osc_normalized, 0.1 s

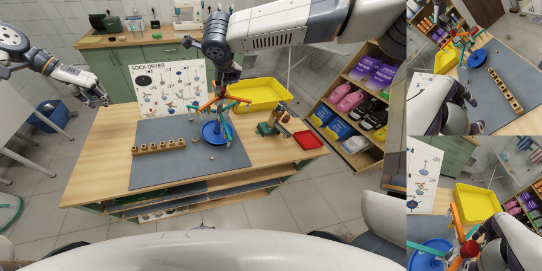R 593 -93 297, 0 0 -100, 85 -53 0, 23, tips 15 20 124, 15 73 125, 6 43 74, -10 40 65, -21 39 59. L 537 364 282, 0 0 -100, -17 99 0, 14, tips 15 -26 124, 15 -67 125, 6 -43 74, -10 -41 66, -21 -39 60. Camera 126 -3 596, 63 -2 -78, -4 -100 0

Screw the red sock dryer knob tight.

[0.000, 0.000, 0.000, 0.003, 0.001, 0.308, 0.53, 0.000, 0.000, 0.000, 0.000, 0.000, 0.000, 0.000, 0.000, 0.000, 0.000, 0.000, 0.000, 0.000, 0.000, 0.000, 0.000, 0.000, 0.000, 0.000, 0.000, 0.000, 0.70, 0.000, 0.000, 0.000, 0.000, 0.000, 0.000, 0.000, 0.000, 0.000, 0.000, 0.000, 0.000, 0.000, 0.000, 0.000]
